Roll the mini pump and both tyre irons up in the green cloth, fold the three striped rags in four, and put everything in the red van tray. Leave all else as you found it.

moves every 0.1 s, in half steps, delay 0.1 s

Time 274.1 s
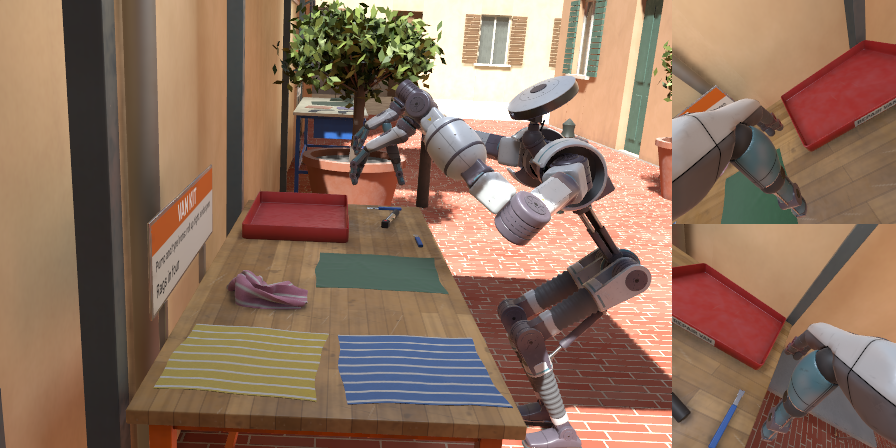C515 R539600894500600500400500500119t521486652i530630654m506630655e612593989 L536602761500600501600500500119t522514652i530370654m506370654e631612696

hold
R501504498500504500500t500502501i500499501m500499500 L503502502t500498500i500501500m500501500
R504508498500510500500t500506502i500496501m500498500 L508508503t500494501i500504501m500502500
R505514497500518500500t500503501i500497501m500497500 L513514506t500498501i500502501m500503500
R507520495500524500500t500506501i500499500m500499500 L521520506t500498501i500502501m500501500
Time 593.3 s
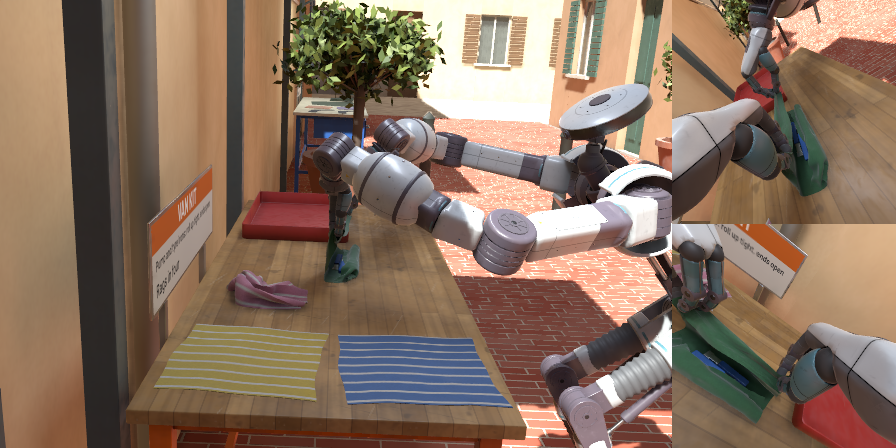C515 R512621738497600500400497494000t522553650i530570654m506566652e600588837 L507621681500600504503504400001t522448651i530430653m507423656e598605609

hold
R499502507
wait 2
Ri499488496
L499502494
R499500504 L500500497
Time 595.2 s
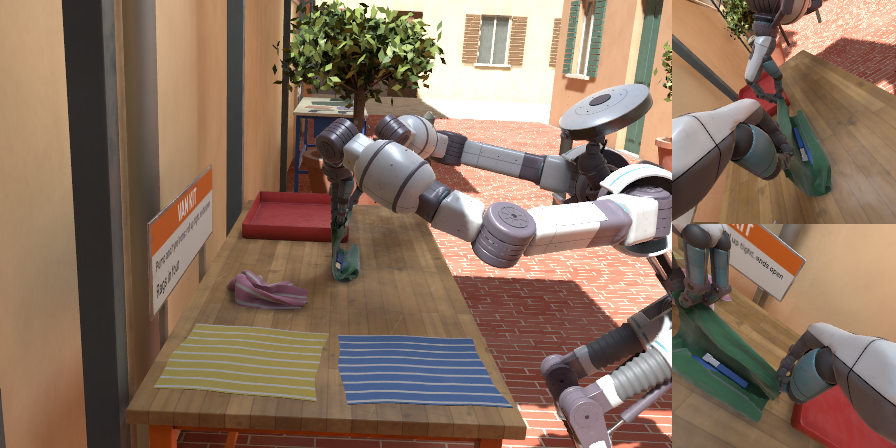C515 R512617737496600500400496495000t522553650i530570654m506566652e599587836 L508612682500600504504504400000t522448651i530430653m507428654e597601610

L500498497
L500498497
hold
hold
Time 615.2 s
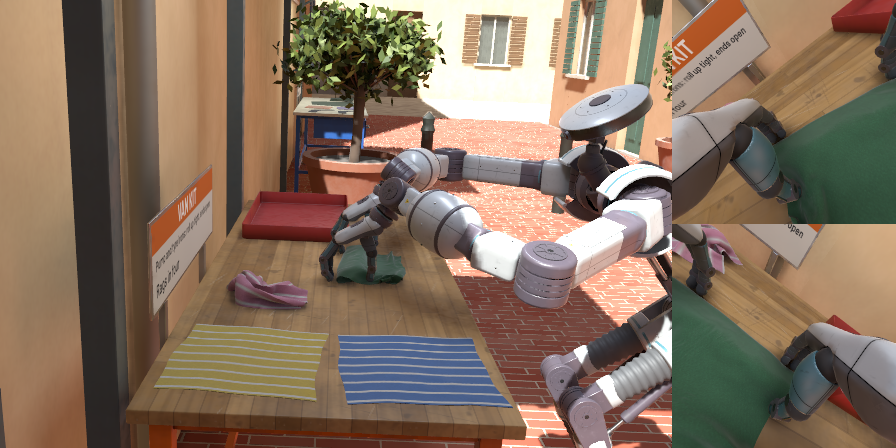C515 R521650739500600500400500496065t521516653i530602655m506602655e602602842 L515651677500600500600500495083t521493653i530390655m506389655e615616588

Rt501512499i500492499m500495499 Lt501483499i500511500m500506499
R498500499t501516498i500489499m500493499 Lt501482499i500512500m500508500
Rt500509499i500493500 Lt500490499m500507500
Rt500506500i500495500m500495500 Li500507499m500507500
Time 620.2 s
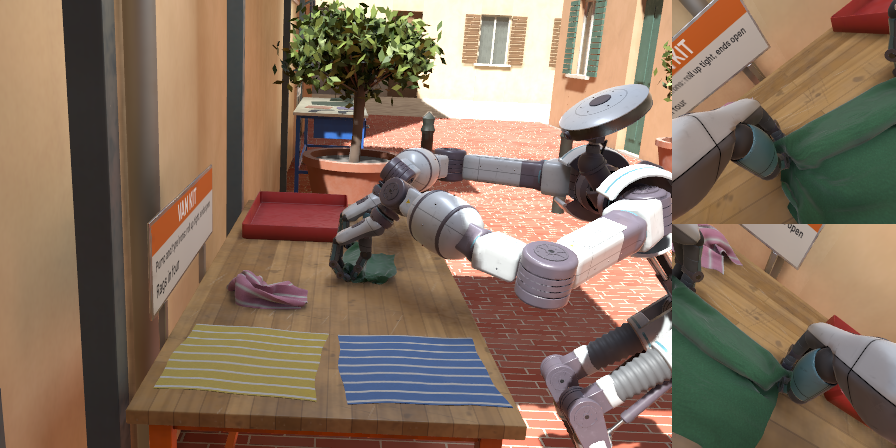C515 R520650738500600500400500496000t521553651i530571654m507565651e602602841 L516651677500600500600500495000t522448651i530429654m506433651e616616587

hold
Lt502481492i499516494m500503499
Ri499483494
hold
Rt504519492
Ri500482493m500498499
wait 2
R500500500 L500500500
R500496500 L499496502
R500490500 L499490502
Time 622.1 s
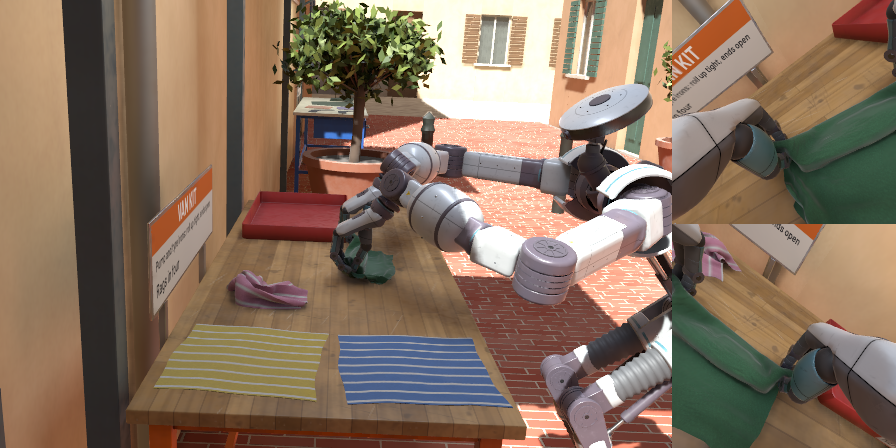C515 R520644738500600500400500496000t520553651i529570654m506564651e602598841 L516645677500600500600500495000t521447651i530429654m506434651e615613588

R500484500 L502484501
R500488500 L502488501
R500492500 L500492500
hold
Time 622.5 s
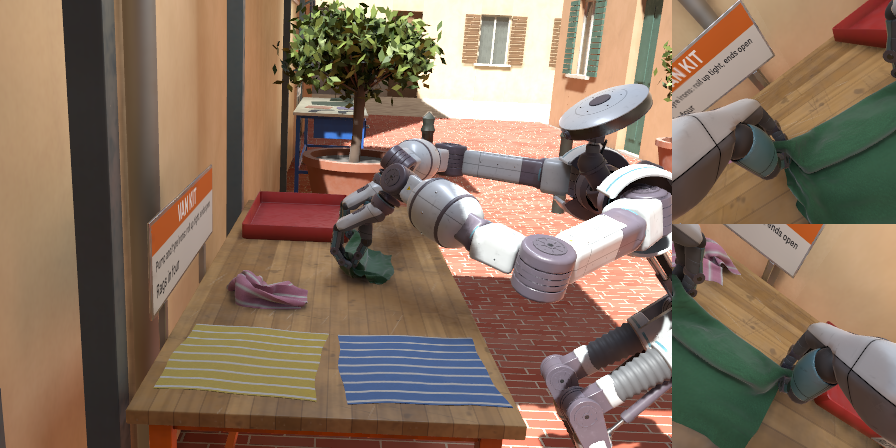C515 R520641738500600500400500496000t520553651i529570654m506564651e602597841 L516642677500600500600500495000t521447651i530429654m506434651e614613588

L500498500
R500498500
hold
hold
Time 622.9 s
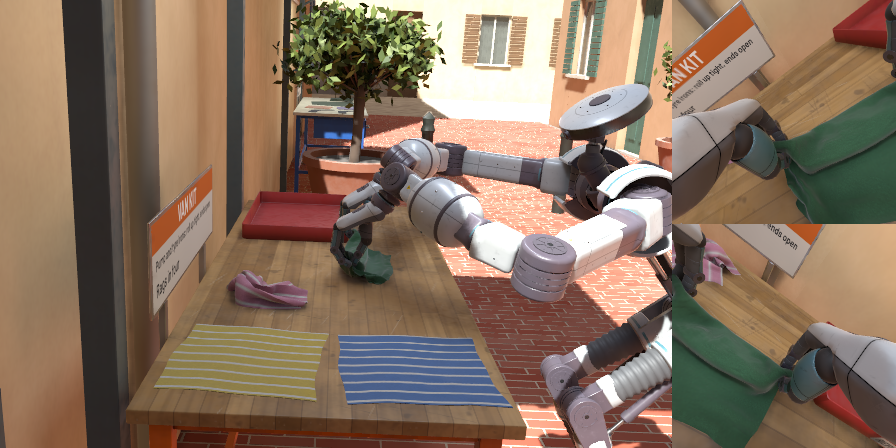C515 R520641738500600500400500496000t520553651i529571654m506564651e602597841 L516641677500600500600500495000t521447651i530429654m506434651e614612588

hold
hold
hold
hold
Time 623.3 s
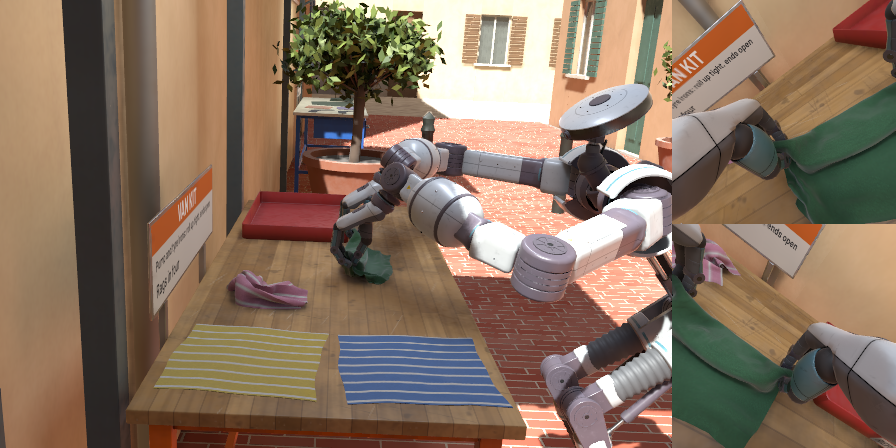C515 R520641738500600500400500496000t520553651i529570654m506564651e602597841 L516641677500600500600500495000t521447651i530429654m506434651e614612588

hold
hold
R500500500
hold
R500498500 L500496500
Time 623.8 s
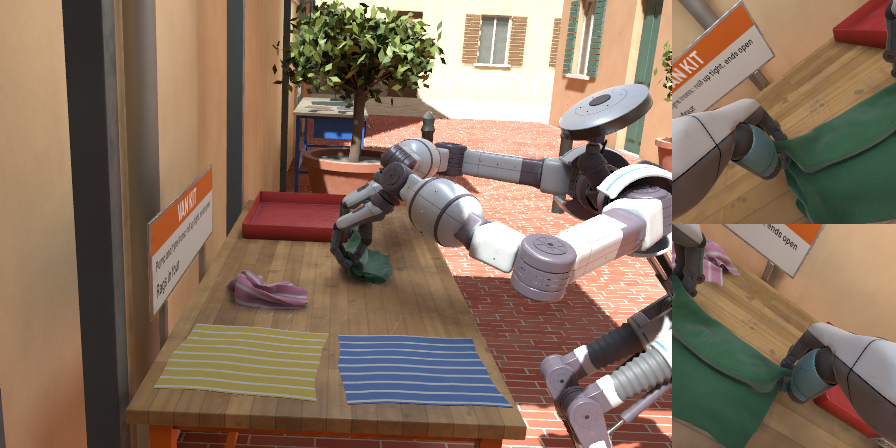C515 R520641738500600500400500496000t520553651i529570654m506564651e602597841 L516641677500600500600500495000t521447651i530429654m506434651e614612588

R498492499 L500490500
R497482500 L497484500
R497476500 L497476500e496484502
R494472501 L498470499e496480502
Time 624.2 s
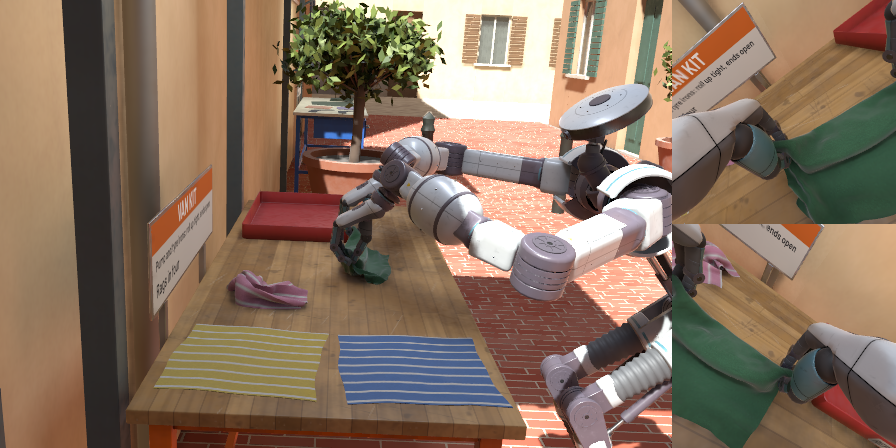C515 R519637738500600500400500496000t520553651i529570654m506564651e602596840 L516638677500600500600500495000t521447651i530429654m506434651e614611589

R494470501 L498468499
R494470501 L498472499
R494472501e498480496 L498472499
R494472501 L498470499
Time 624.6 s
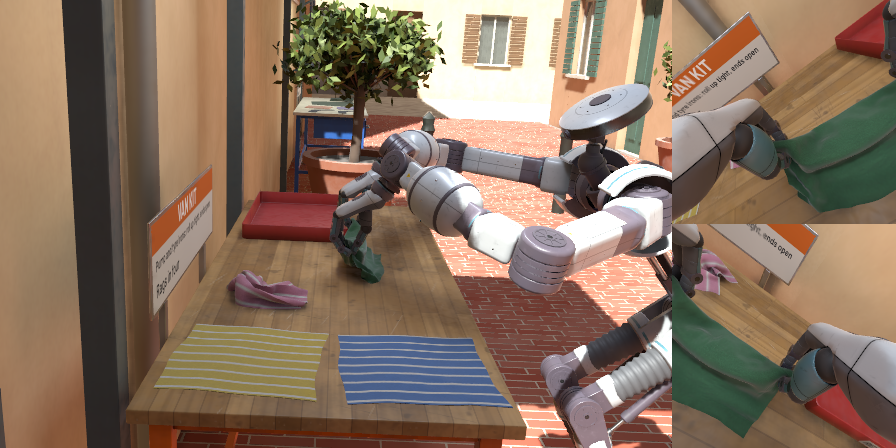C515 R518631738500600500400500496000t520553651i529570654m506564651e601592839 L515632677500600500600500495000t521447651i530429654m506434651e613608589

R496470499 L499468502
R496468499 L499468502
R494470501 L498470499
R494472501 L498470499e498480503
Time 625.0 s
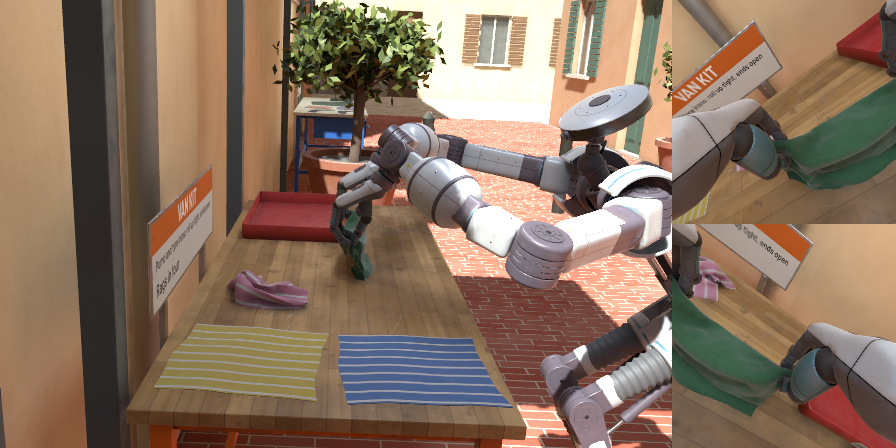C515 R517625738500600500400500496000t520553651i529570654m506564651e601589838 L515625677500600500600500495000t521447651i530429654m506434651e611605590

R496472499 L498470499
R496474499 L498474499
R496482502 L498482499
R496486502 L499486502
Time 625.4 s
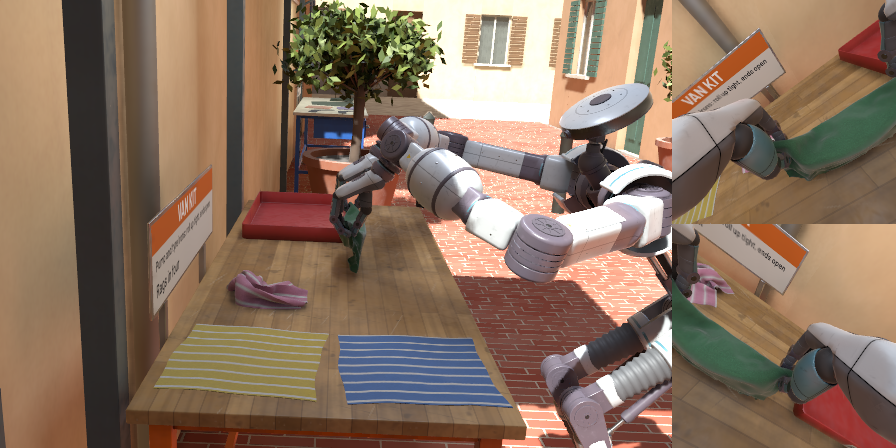C515 R516620738500600500400500496000t520553651i529570654m506564651e600587837 L515620677500600500600500495000t521447651i530429654m506434651e611602591

hold
hold
hold
hold
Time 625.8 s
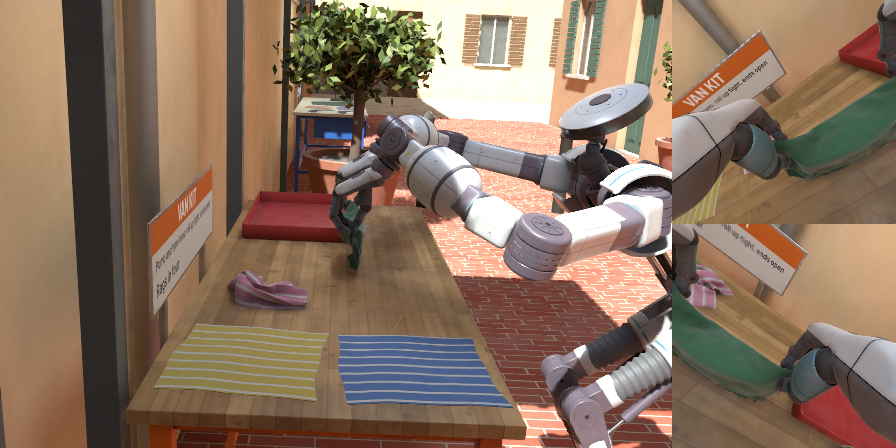C515 R516619738500600500400500496000t520553651i529570654m506564651e600586837 L515619677500600500600500495000t521447651i530429654m506434651e611602591

hold
hold
hold
hold
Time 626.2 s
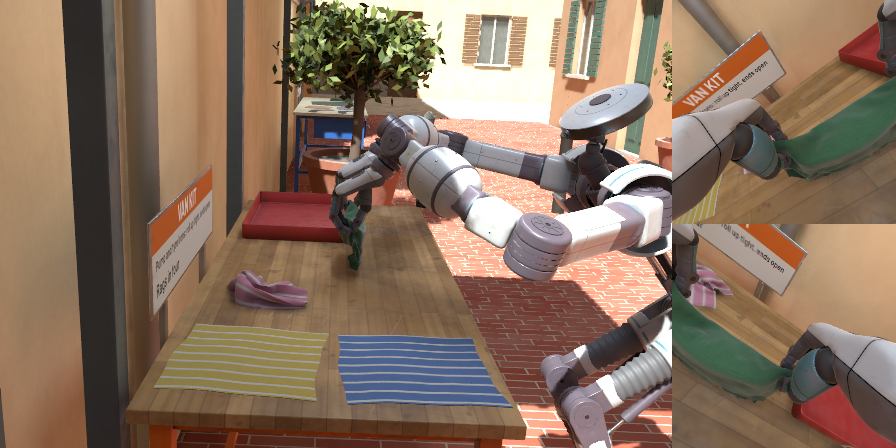C515 R516619738500600500400500496000t520553651i529570654m506564651e600586837 L515619677500600500600500495000t521447651i530429654m506434651e611602591

hold
hold
hold
hold
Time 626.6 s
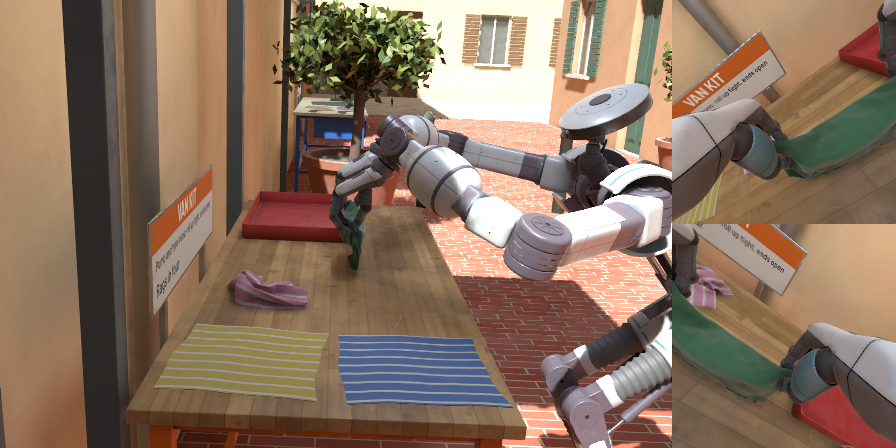C515 R516619738500600500400500496000t520553651i529570654m506564651e600586837 L515619677500600500600500495000t521447651i530429654m506434651e611602591

hold
hold
hold
hold
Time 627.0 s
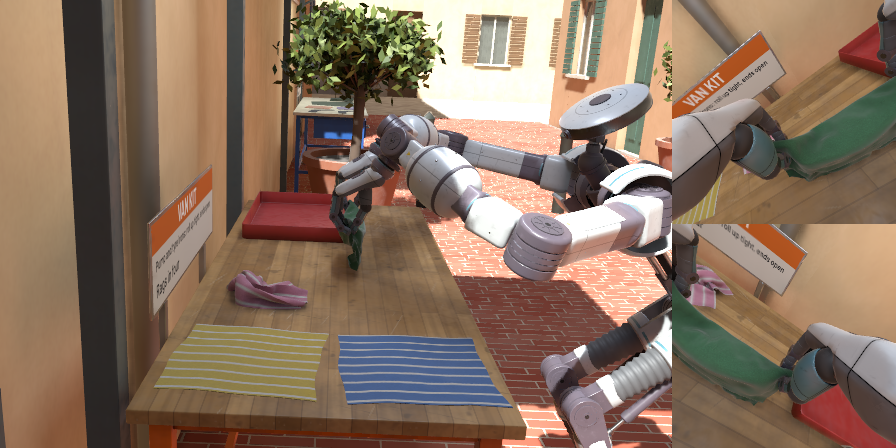C515 R516619738500600500400500496000t520553651i529570654m506564651e600586837 L515619677500600500600500495000t521447651i530429654m506434651e611602591

hold
hold
hold
hold
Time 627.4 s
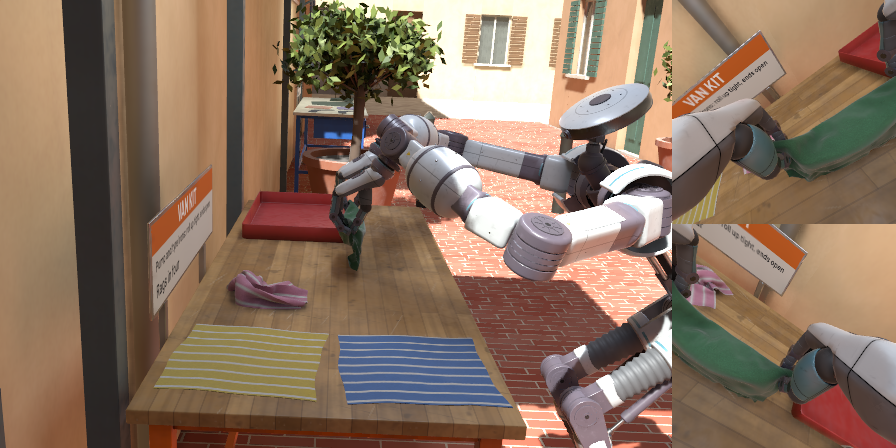C515 R516619738500600500400500496000t520553651i529570654m506564651e600586837 L515619677500600500600500495000t521447651i530429654m506434651e611602591

hold
hold
hold
hold
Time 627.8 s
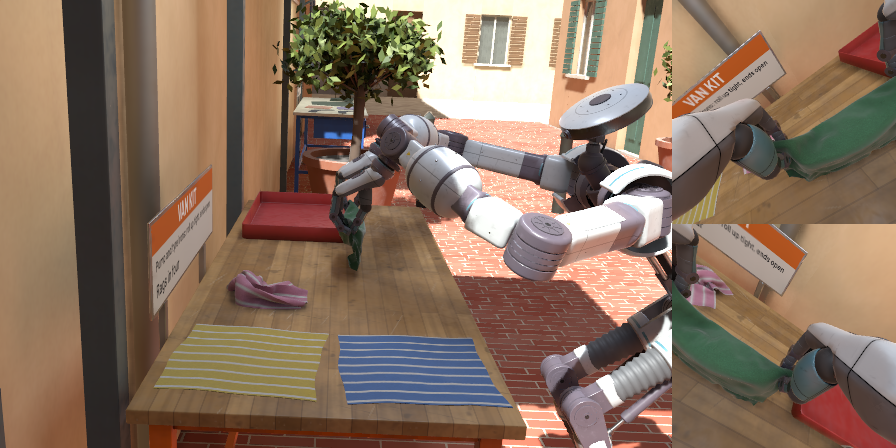C515 R516619738500600500400500496000t520553651i529570654m506564651e600586837 L515619677500600500600500495000t521447651i530429654m506434651e611602591

hold
hold
hold
R493498499 L493498499
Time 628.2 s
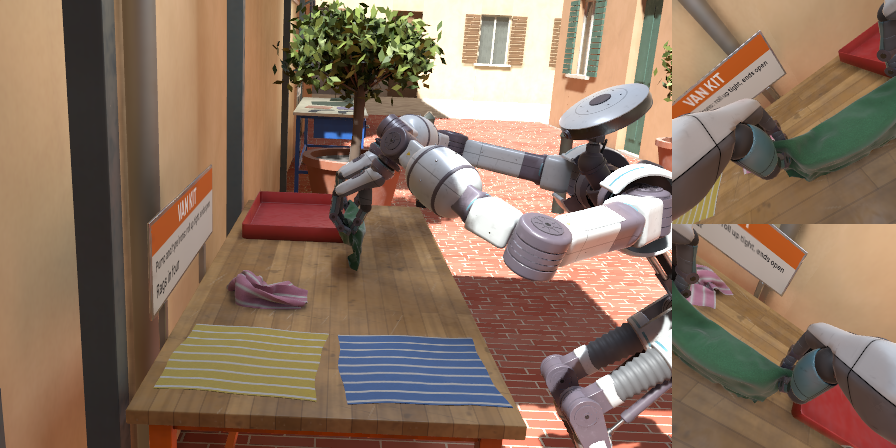C515 R516619738500600500400500496000t520553651i529570654m506564651e600586837 L515619677500600500600500495000t521447651i530429654m506434651e611602591

R486496499 L486498499
R477496500 L476498499
R470498499 L470498499
R467498500 L467498500
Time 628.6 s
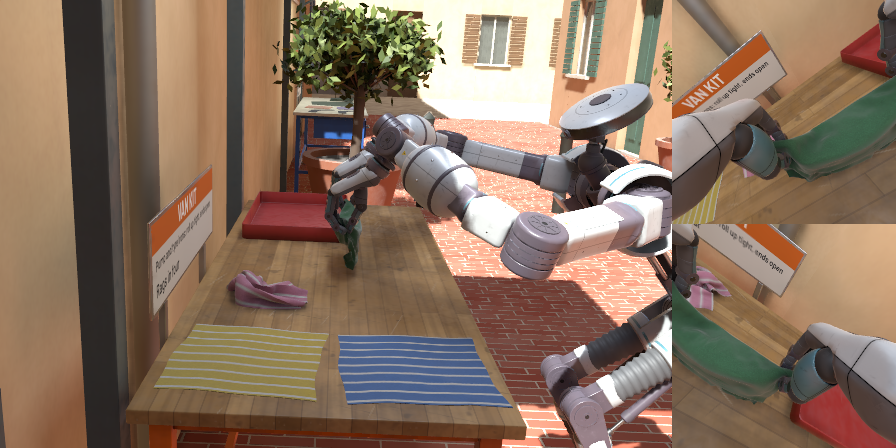C515 R511618738500600500400500496000t520553651i529570654m506564651e599587835 L510619677500600500600500495000t521447651i530429654m506434651e609602594

R467498500e493496487 L467500500
R469498501e493494489 L470500499e490496513
R469500501e492498484 L470500499e490492513
R464500500e490500480 L466500501e485492519
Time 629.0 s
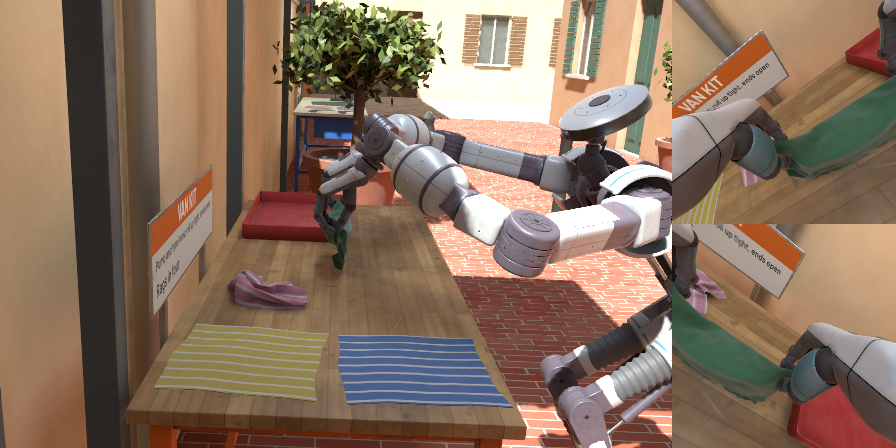C515 R504618738501600500400501496000t520553651i529570654m506564651e597586831 L503619677500600500600500495000t521447651i530429654m506434651e606601597

R464506500 L464506500
R470510499 L471512498
R481514498 L484514500
R500518500 L504518501
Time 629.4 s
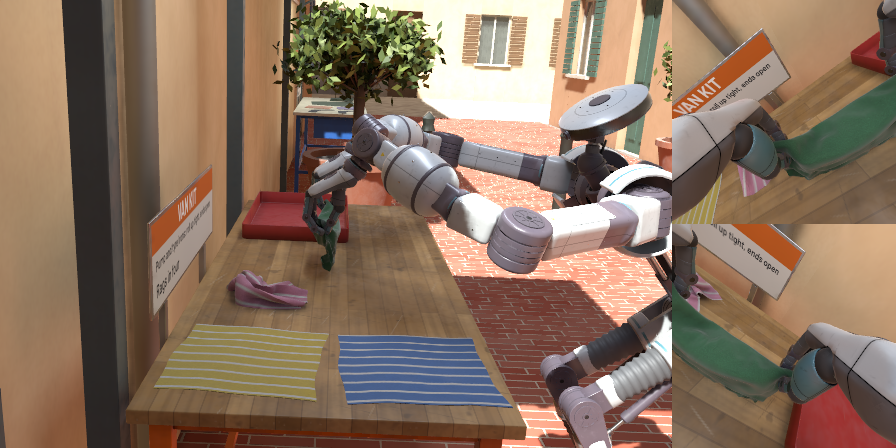C515 R497620738501600500400501496000t520553651i529570654m506564651e595587828 L497621677500600500600500495000t521447651i530429654m506434651e603602600

R516522502 L518522499
R524522501 L526522500
R527518501 L526518500
R528516499 L527514498
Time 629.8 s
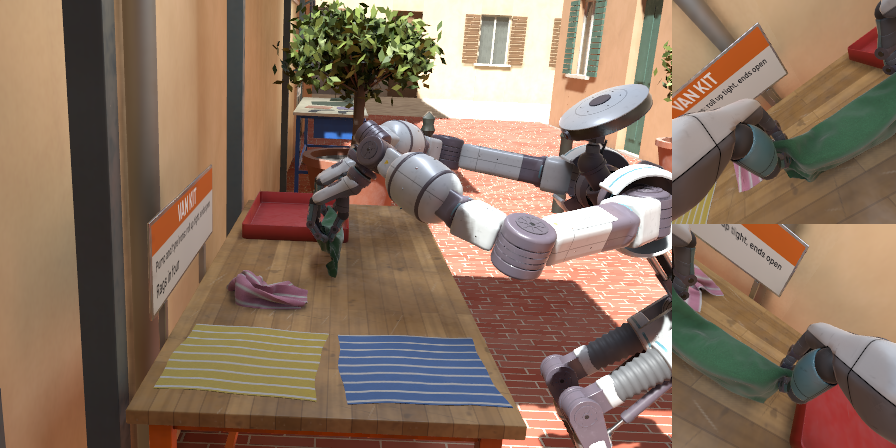C515 R502625738500600500400500496000t520553651i529570654m506564651e596590831 L501626677500600500600500495000t521447651i530429654m506434651e606605597

R530514501e509500517 L530514501
R530514501 L530514501
R530512501 L528514499
R528518499 L527516501
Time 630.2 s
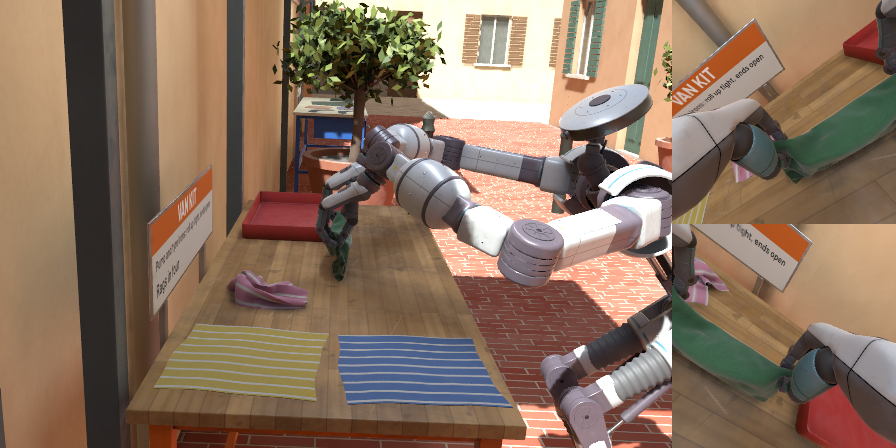C515 R508628738500600500400500496000t520553651i529570654m506564651e598591835 L508629677500600500600500495000t521447651i530429654m506434651e609607593

R526518500 L527518501e512500484
R526520500 L526520500
R526520500 L524518499
R524520501 L526518500
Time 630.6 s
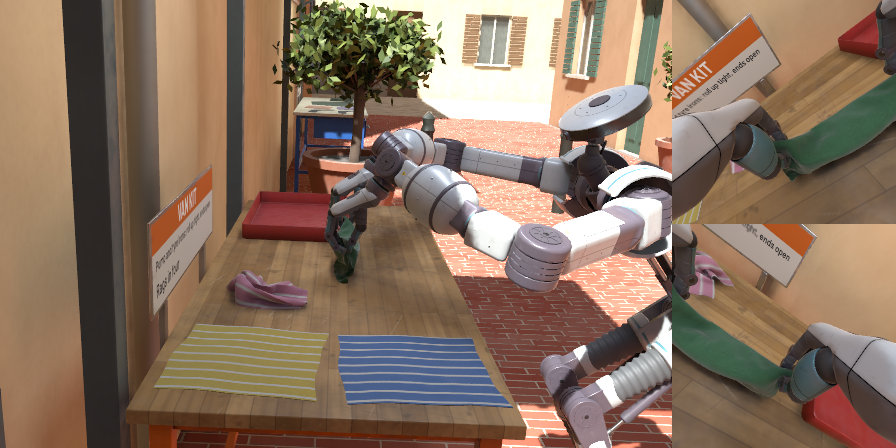C515 R514632738500600500400500496000t520553651i529570654m506564651e600593838 L513633677500600500600500495000t521447651i530429654m506434651e612608590

R524522501e507504511 L526520500
R526520500e507504511 L524522501
R526518500e507504511 L523520500
R527520501 L526520500
